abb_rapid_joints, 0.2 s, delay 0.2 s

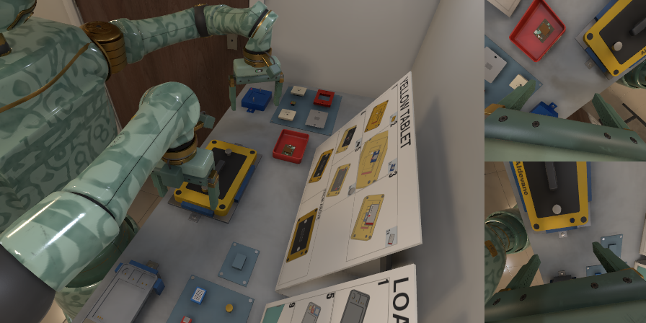R joints 111 15 -89 107 -117 110 145, 422 -5 97, 0 1 -100, 100 2 0, 101. L joints 92 67 -66 112 141 -132 -147, 460 342 106, -1 -2 -100, -87 -50 1, 110. Torso joints 236. Camera 646 -330 565, -23 68 -70, 95 31 -1
T_ROB_R: MoveAbsJ [110.9,15.3,-89.2,107.1,-116.6,109.5,145.4], vmax, fine, tool0;
T_ROB_R: g_MoveTo 100.8;
T_ROB_L: MoveAbsJ [92.3,67.4,-66.1,112.4,141.1,-131.8,-147.4], vmax, fine, tool0;
T_ROB_L: g_MoveTo 109.7;
Set_torso [235.8];

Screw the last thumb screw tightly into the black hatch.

T_ROB_R: MoveAbsJ [113.3,23.5,-90.1,112.6,-114.3,109.3,132.5], vmax, fine, tool0;
T_ROB_R: g_MoveTo 109.8;
